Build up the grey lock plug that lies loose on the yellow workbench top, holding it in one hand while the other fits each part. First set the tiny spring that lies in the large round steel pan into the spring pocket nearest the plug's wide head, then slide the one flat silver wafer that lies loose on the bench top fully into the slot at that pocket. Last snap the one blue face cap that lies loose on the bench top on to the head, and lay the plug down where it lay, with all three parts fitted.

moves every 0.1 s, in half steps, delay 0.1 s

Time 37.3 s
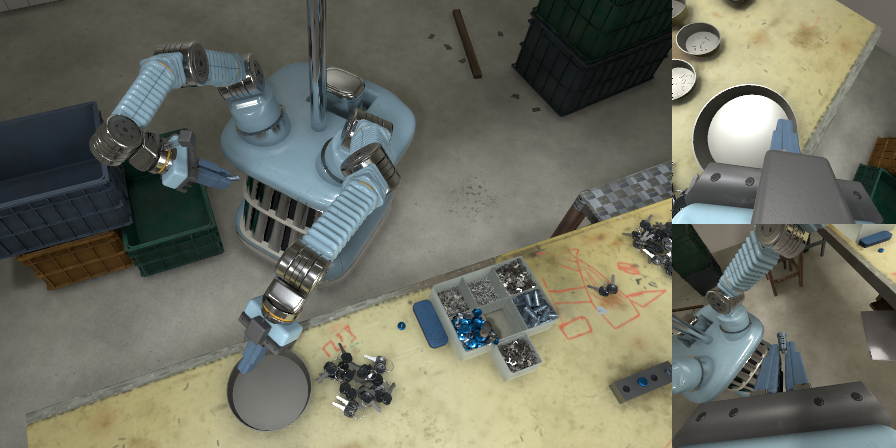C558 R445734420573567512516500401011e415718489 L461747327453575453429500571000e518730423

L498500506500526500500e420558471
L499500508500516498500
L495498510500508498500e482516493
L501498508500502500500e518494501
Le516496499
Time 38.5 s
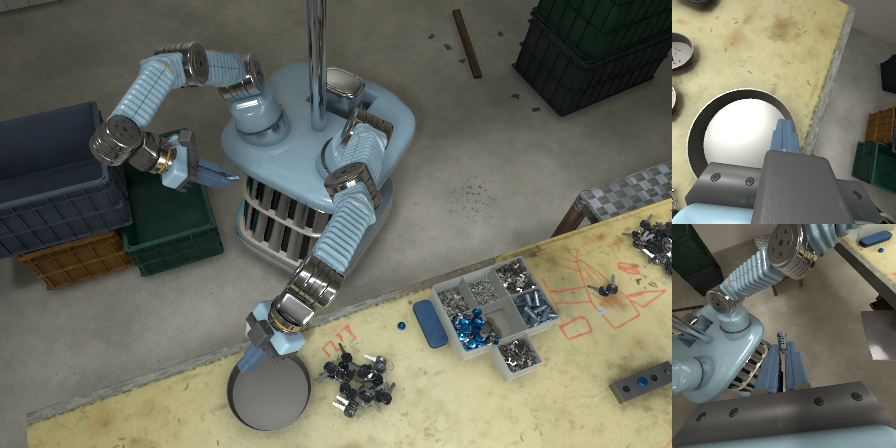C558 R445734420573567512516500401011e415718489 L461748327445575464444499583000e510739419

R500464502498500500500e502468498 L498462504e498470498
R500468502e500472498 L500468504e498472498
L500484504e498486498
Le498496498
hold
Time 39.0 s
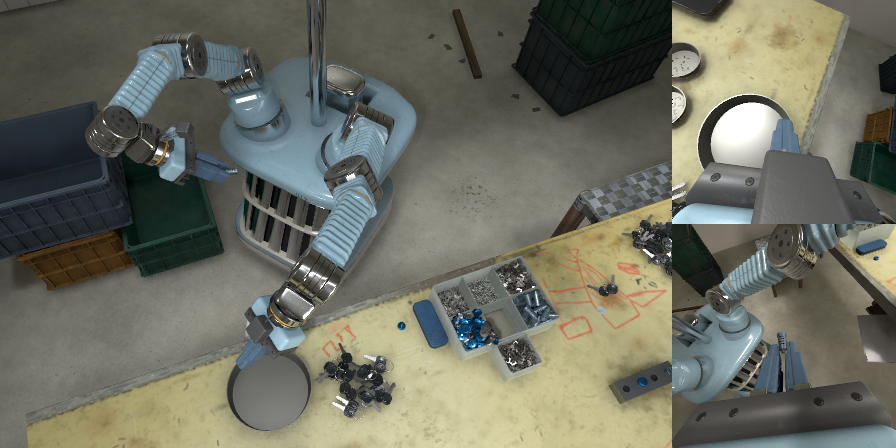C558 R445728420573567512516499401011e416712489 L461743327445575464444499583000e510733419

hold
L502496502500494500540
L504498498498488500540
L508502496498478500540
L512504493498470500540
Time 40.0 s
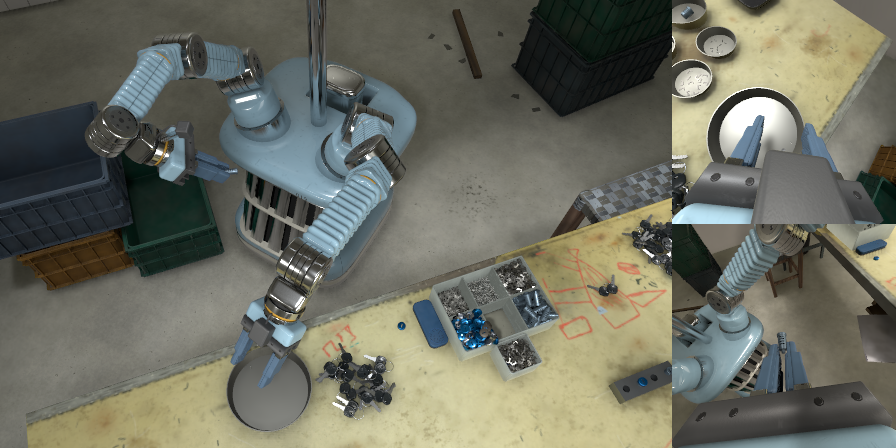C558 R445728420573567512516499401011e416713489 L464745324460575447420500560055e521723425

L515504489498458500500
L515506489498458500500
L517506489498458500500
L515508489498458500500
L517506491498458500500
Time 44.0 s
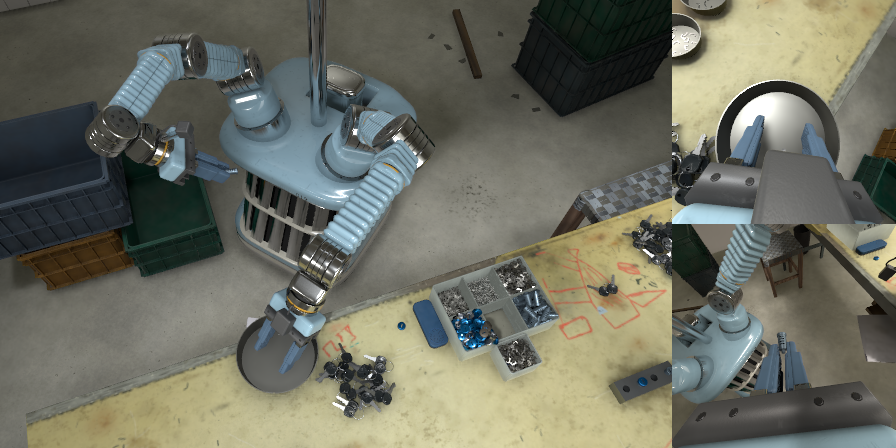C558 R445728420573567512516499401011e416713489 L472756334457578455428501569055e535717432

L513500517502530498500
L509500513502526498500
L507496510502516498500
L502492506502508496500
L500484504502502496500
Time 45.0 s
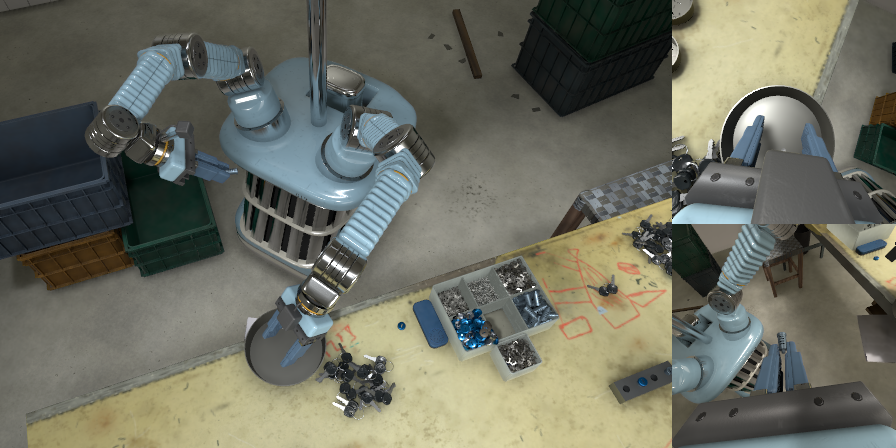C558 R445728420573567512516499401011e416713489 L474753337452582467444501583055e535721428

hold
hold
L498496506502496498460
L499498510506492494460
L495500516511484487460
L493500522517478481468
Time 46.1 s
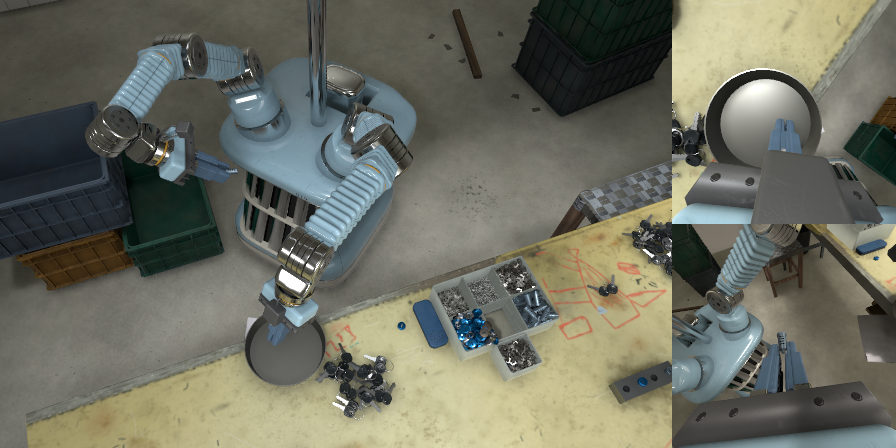C558 R445728420573567512516499401011e416713489 L473754344476594475426499568002e522720427

L498506528523472483500
L500506524519476485500
L501504520515482489500
L501500514510490493500
hold
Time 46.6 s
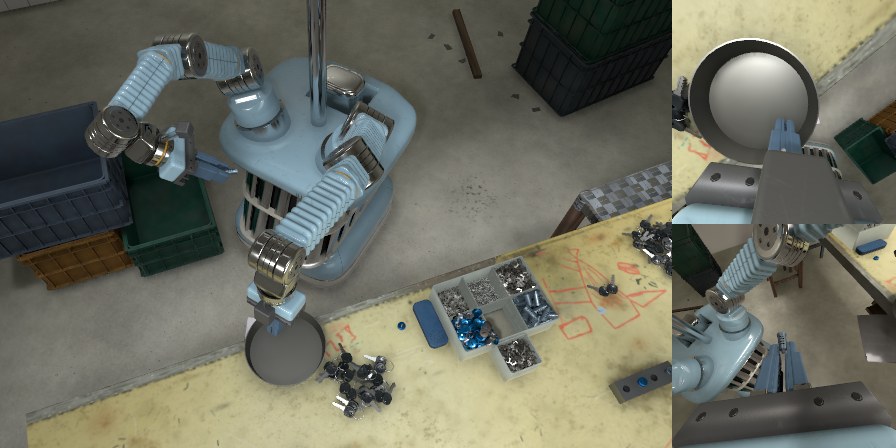C558 R445728420573567512516499401011e416713489 L473756349493599488414500551002e509725424

hold
hold
hold
L500498504500498500506
hold
L502500504502496498500
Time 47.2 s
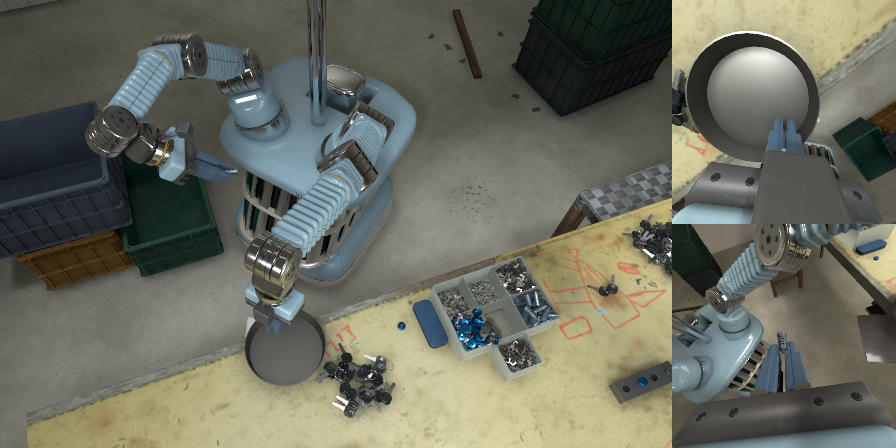C558 R445728420573567512516499401011e416713489 L473756350494599490412500548005e507727423

L502500506504496496500
L502502506506496496500
L502502506504496498500
L502504506
L502502506
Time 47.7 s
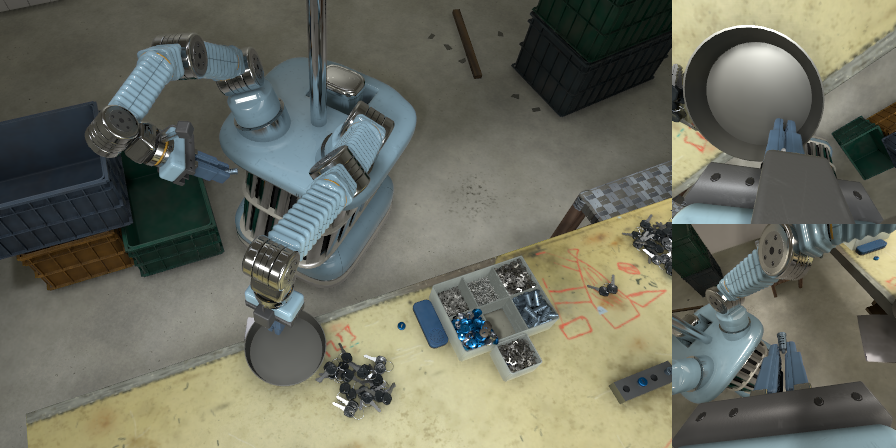C558 R445728420573567512516499401011e416713489 L473757350497600493411500546005e503730422

L500500504
L500502502
hold
hold
hold
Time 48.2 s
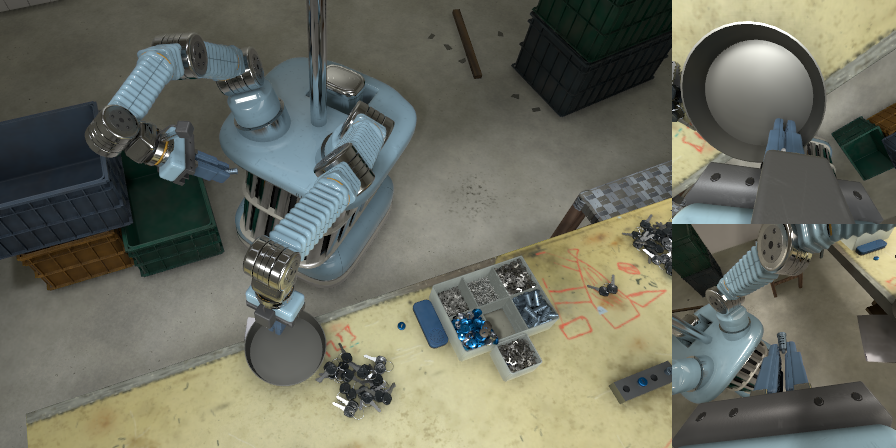C558 R445728420573567512516499401011e416713489 L473758350497600493411500545005e505728423

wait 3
L500500502
hold
L498500500
hold
hold
L500500502
hold
hold
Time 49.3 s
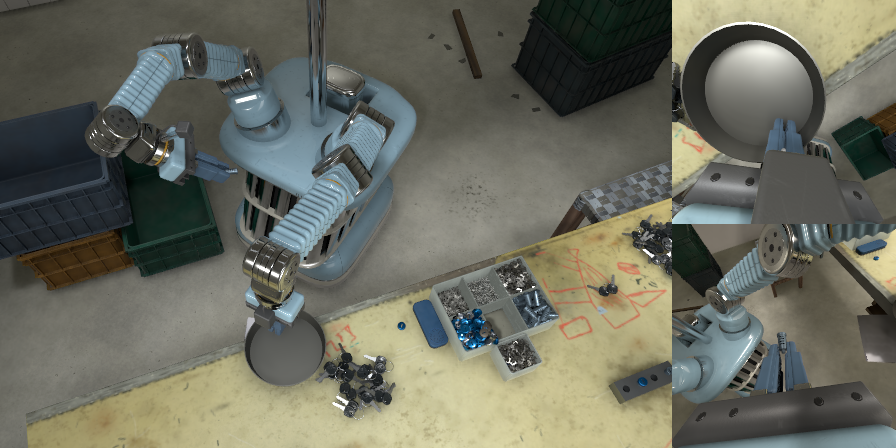C558 R445728420573567512516499401011e416713489 L473758350497600493411500545005e504729422

L500500502500500500495
hold
hold
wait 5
L500498502
hold
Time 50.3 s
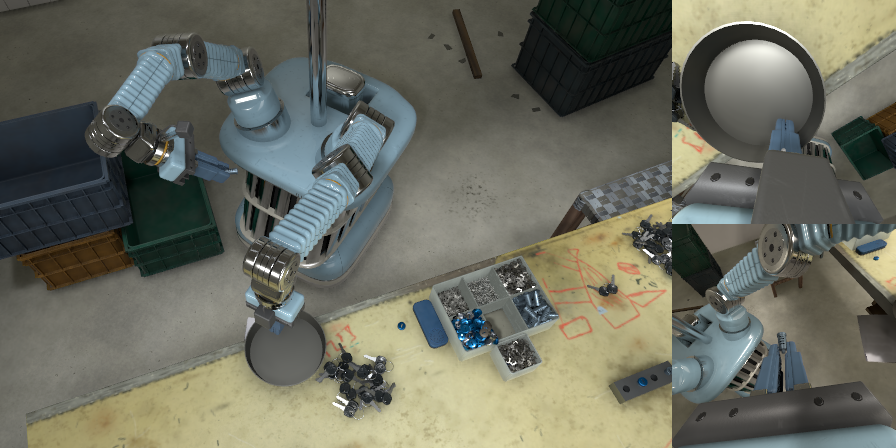C558 R445728420573567512516499401011e416713489 L473758350497600493411500545000e504729422

hold
hold
L500496502
L500492502498500500500
L498488502
L500482500494500502500
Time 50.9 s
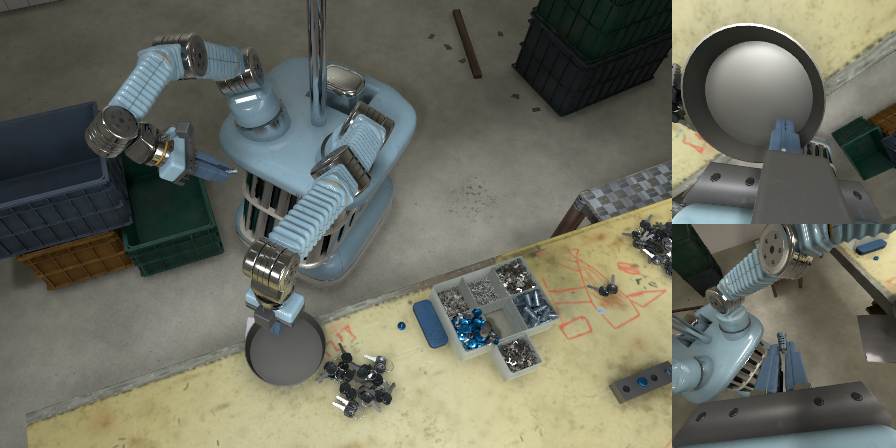C558 R445728420573567512516499401011e416713489 L473757350497600493411500545000e504730422

L502478498490500505500
L508470496484500507500
L508466494483500509500
L507468492485500509500
L506472494486500507500
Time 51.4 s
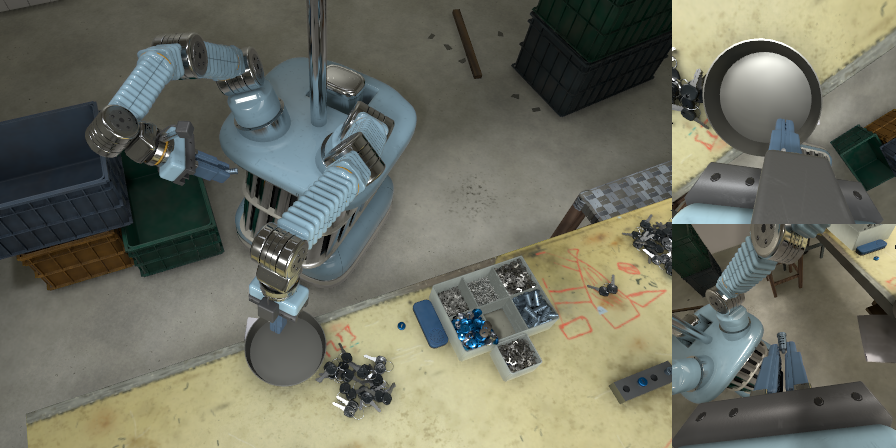C558 R445728420573567512516499401011e416713489 L474752348492598483411500545000e510723425

L504480496
L502488500496500502500
hold
hold
hold
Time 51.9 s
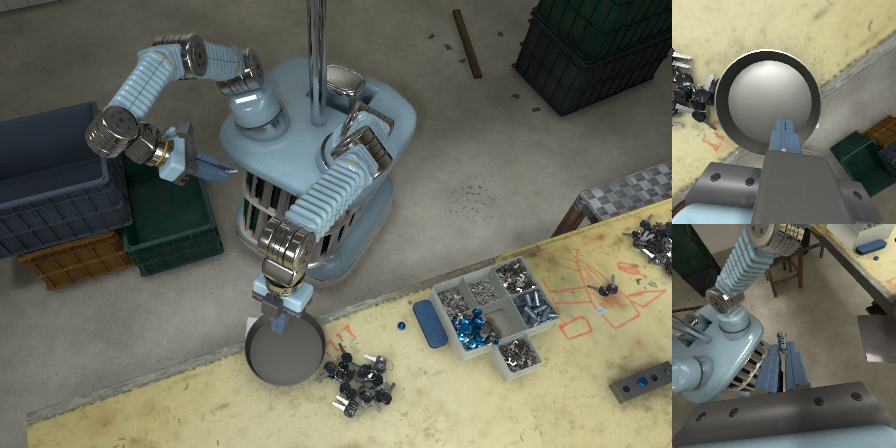C558 R445728420573567512516499401011e416713489 L475749347489597479411500545000e514721427

L500494504494500502500
L500490504488502505500
L501484508481504509500
L499478508475506514500
L501476510471508516500e573454551
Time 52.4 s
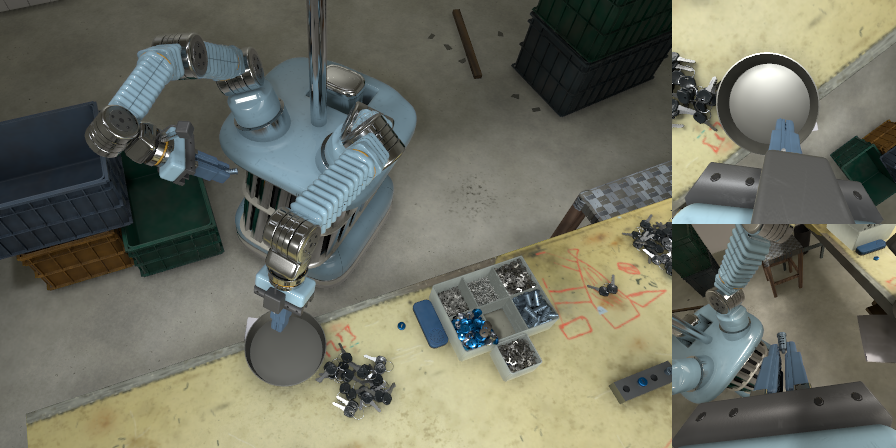C558 R445728420573567512516499401011e416713489 L475748347485594470412501547000e520716431

L501476512471508518500
L499480510477506513500
L499484508485504509500
L498490504492502504500
hold
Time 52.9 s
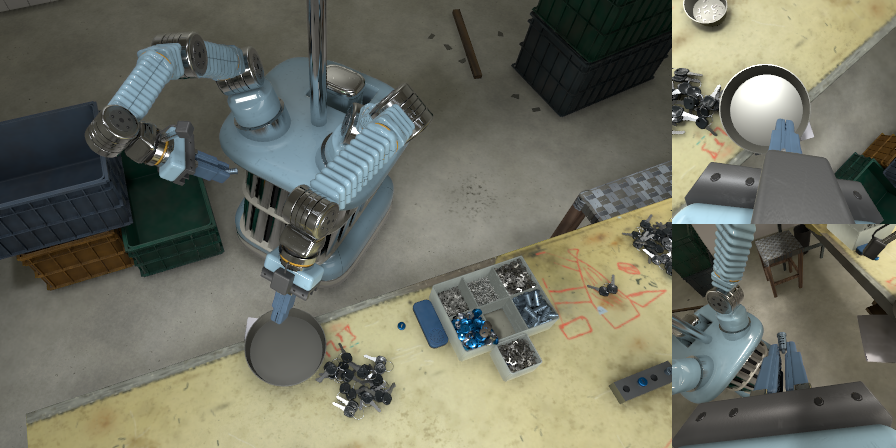C558 R445728420573567512516499401011e416712489 L475744349473585454414500551000e533707442

hold
hold
L497490512496504502500
L494482526492506506500
L489468549487512511500
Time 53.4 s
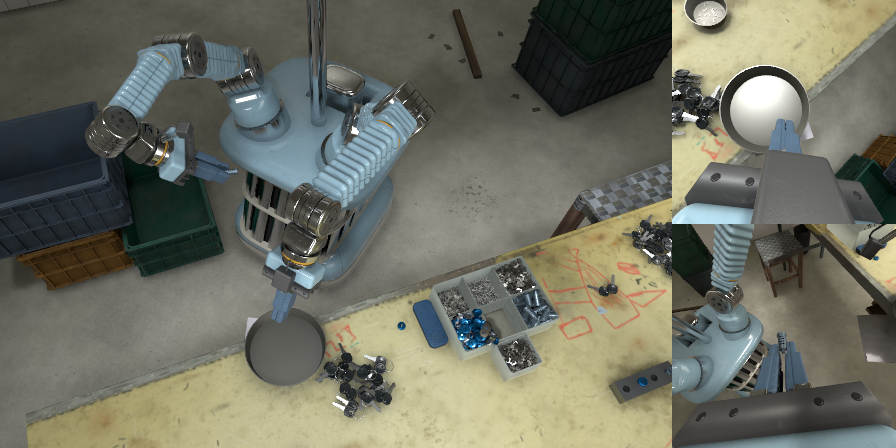C558 R445728420573567512516499401011e416712489 L475743350471584453415500552000e534706444

L486456565483516515500
L486458561485516515500
L492474535
hold
L500498502500500500500
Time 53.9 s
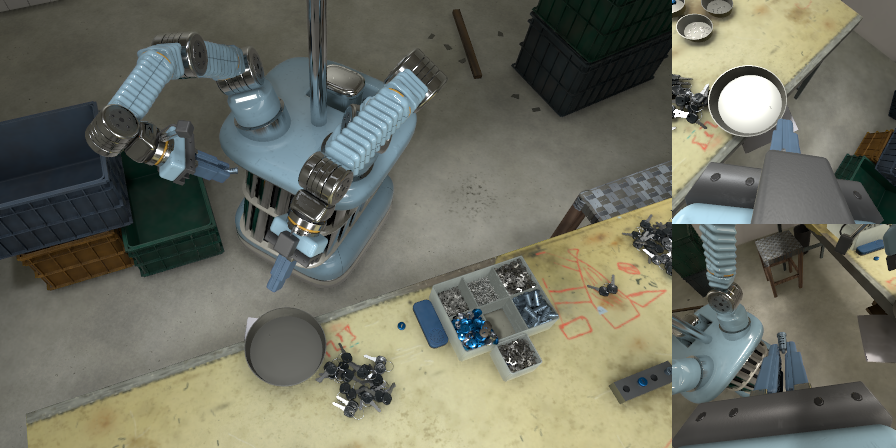C558 R445728420573567512516499401011e416713489 L472736361459576449420498560000e540699458

hold
hold
hold
hold
hold
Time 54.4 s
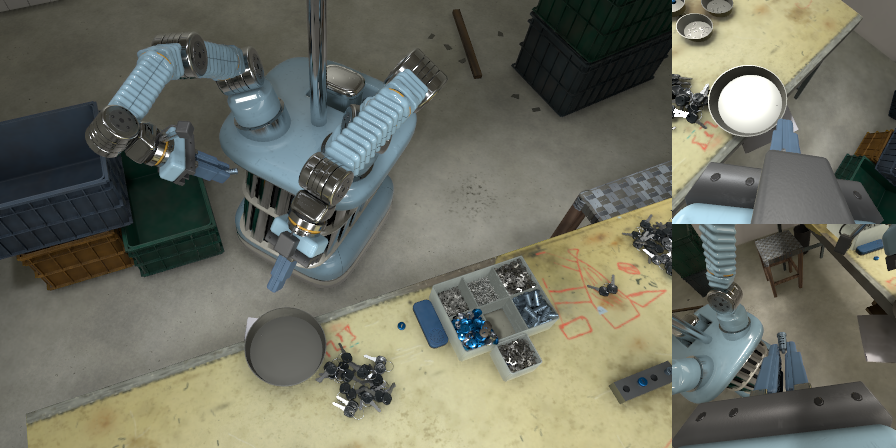C558 R445728420573567512516499401011e416713489 L473736361459576449420498560000e540699458

hold
hold
hold
hold
hold
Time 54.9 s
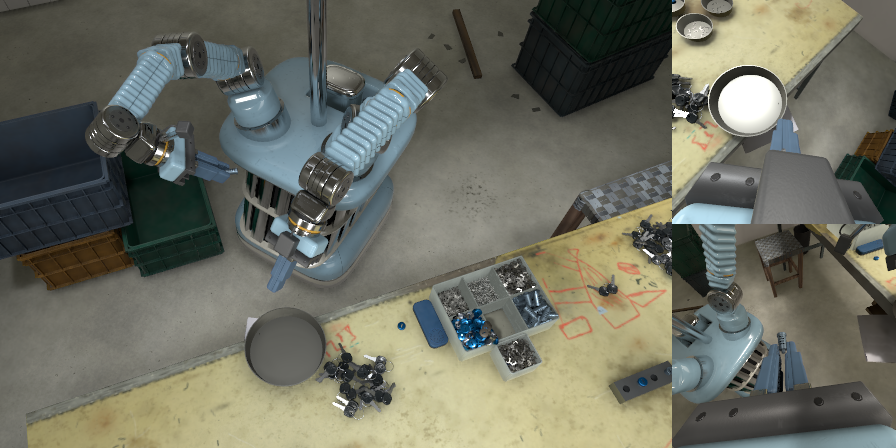C558 R445728420573567512516499401011e416713489 L473736361459576449420498560000e540699458

hold
hold
L498500496502496498500
L493506486506492496500
L488516471511486491500
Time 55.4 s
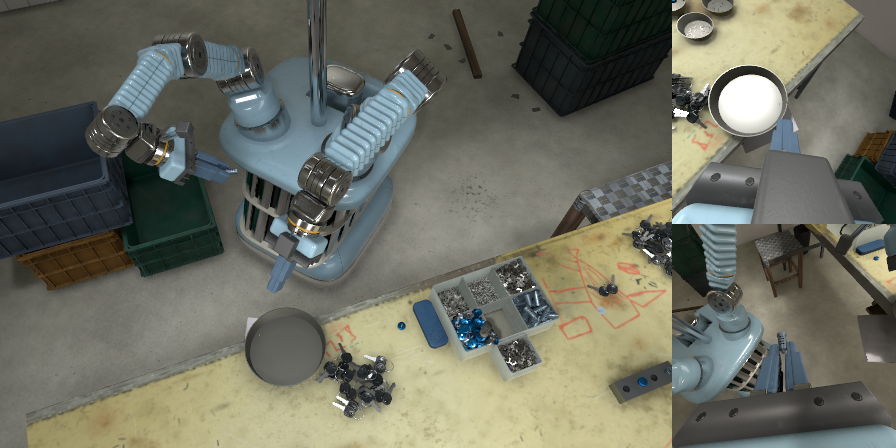C558 R445728420573567512516499401011e416713489 L472737360461576449419498559000e540699458

L485524457517482489500
L483528449519478487500
L481530447521476487500
L481530449521476487500
L481530453519478487500
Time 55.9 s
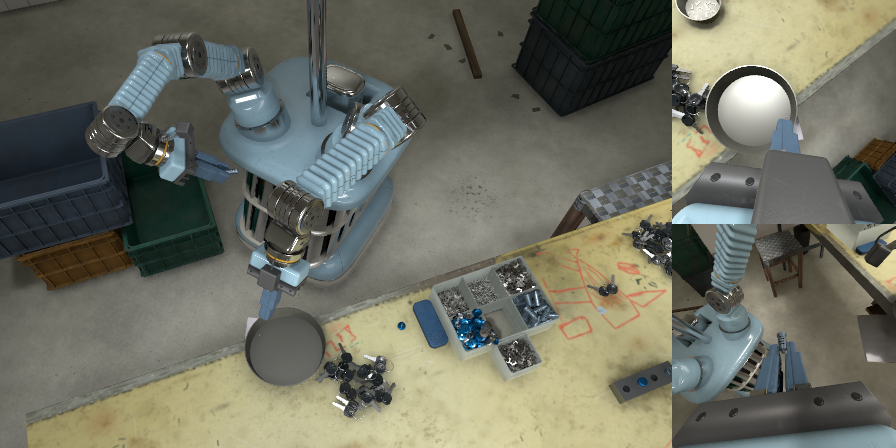C558 R445728420573567512516499401011e416712489 L469743349476587456410498544000e530707441

L486528467517484489500
L489526479513490491500
L491524489514494493500
L492524495512494493500
L492522499512496495500
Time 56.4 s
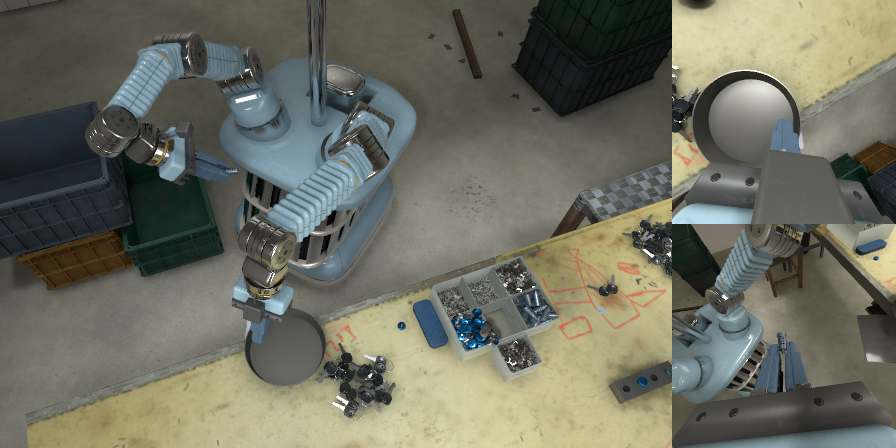C558 R445728420573567512516499401011e416712489 L465751342488594467406500535000e512720428

L494520498510496495500
L496514500508498497500
L496510500
L498502502502500500500
hold
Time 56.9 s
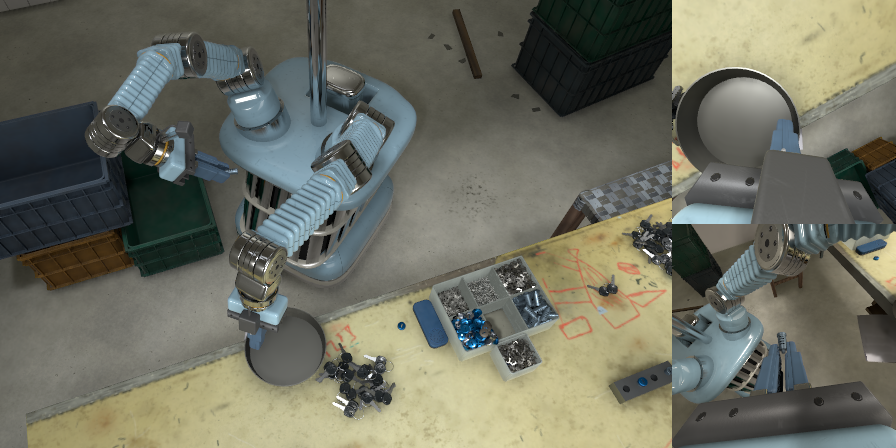C558 R445728420573567512516499401011e416712489 L464756341491596473405500532000e504727424

L500496504
hold
hold
hold
L500498504
L500500504
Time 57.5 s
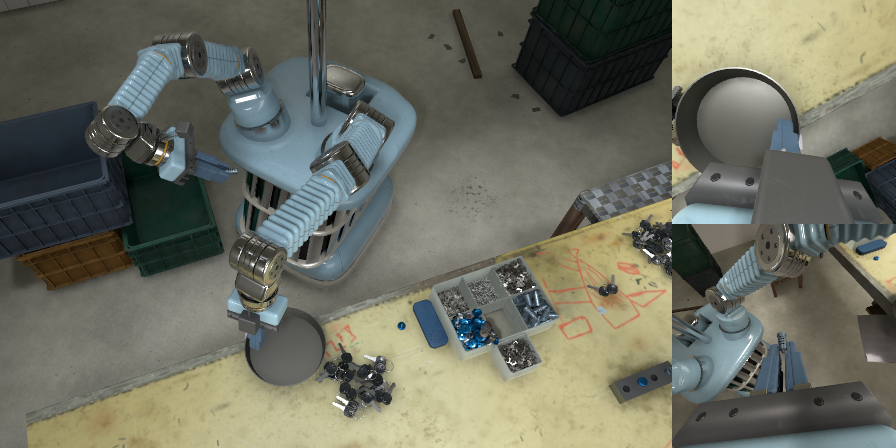C558 R445728420573567512516499401011e416712489 L464755341491596474405500532000e503728423

L500502504
L500502504502500498500
L502502506
L502502506
L502502506
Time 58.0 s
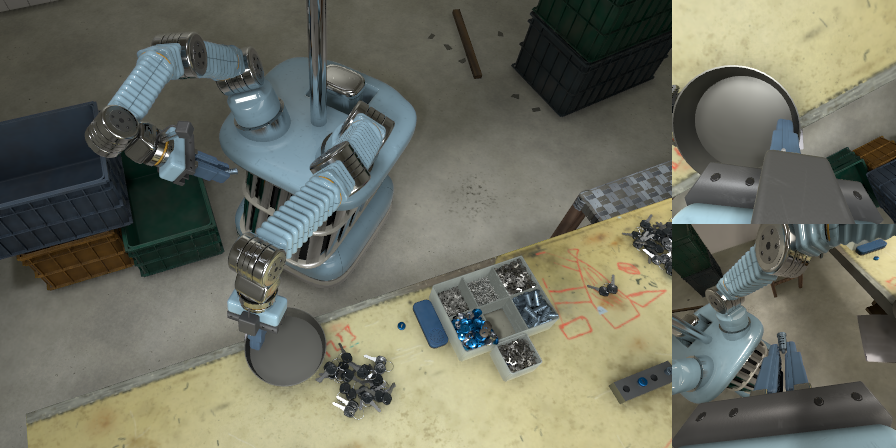C558 R445728420573567512516499401011e416712489 L464757342492596475405501532000e503728423

L502498506502502500500
L502498506502504500500
L504498508502506500500
L507498510502508498500
L509498509504510498500
